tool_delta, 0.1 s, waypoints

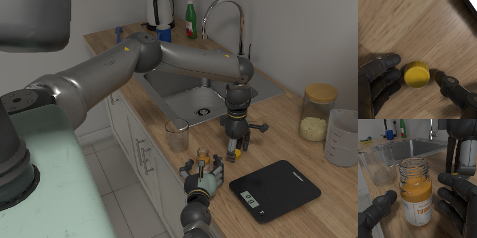R 25 741 775, 13 15 98, 99 0 -13, 59, tips 0 -39 145, 23 37 147, 0 37 147, -23 37 147. L 136 768 855, 0 100 0, -42 0 -91, 48, tips 0 34 144, 23 -32 146, 0 -32 146, -23 -32 147. Camera 790, -4 59 81, 100 7 0

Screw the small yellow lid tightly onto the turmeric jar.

R500501498499500500490t500504500i500496500m500496500r500496500 L500500500500501499490t500496500i500504500m500505500r500504500
